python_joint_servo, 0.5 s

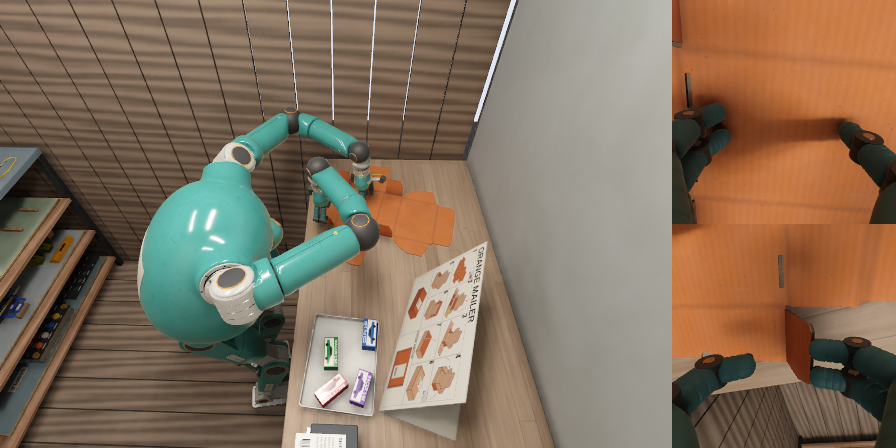R joints 117 10 -79 93 -95 80 45, 337 194 63, 9 12 -99, -45 -88 -15, 38, tips 0 -30 130, 12 25 128, -12 26 128. L joints 74 72 -53 109 -102 82 -63, 502 259 20, 13 -5 -99, -44 -90 -2, 91, tips 0 54 145, 12 -55 146, -12 -53 146. Torso joints 421. Base. Camera 203 -694 1030, 12 65 -75, 98 -20 -1
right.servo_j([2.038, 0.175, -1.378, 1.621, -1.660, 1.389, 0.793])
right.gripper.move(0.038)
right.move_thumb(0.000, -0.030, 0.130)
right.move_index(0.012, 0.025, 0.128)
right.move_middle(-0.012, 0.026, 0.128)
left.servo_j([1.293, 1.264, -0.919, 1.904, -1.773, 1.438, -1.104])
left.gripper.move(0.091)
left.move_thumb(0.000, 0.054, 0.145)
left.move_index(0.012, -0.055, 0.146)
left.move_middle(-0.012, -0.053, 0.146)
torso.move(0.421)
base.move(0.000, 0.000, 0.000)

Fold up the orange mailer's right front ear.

right.servo_j([2.048, 0.023, -1.383, 1.316, -1.657, 1.362, 0.640])
right.gripper.move(0.037)
right.move_index(0.012, 0.026, 0.131)
right.move_middle(-0.012, 0.025, 0.132)
left.servo_j([1.277, 1.259, -0.926, 1.898, -1.775, 1.419, -1.108])
left.gripper.move(0.076)
left.move_thumb(0.000, 0.050, 0.146)
left.move_middle(-0.012, -0.038, 0.147)
torso.move(0.420)
